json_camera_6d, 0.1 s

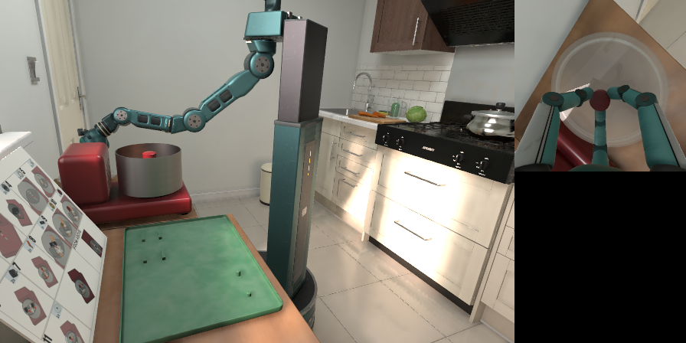R -643 -6 1145, -33 92 20, 78 15 60, 26, tips 0 -21 152, 18 11 152, -18 10 151. Base. Camera 445, 4 -95 -31
{"arm": {"position": [-0.643, -0.006, 1.145], "rotation": [-0.522, -0.358, 0.774, 0.785, 0.154, 0.600], "gripper": 0.026, "thumb": [0.000, -0.021, 0.152], "index": [0.018, 0.011, 0.152], "middle": [-0.018, 0.010, 0.151]}, "base": [0.000, 0.000, 0.000]}

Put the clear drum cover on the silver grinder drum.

{"arm": {"position": [-0.642, -0.016, 1.142], "rotation": [-0.522, -0.358, 0.774, 0.784, 0.155, 0.601], "gripper": 0.011, "thumb": [0.000, 0.001, 0.141], "index": [-0.007, -0.005, 0.136], "middle": [0.007, -0.004, 0.136]}, "base": [0.000, 0.000, 0.000]}
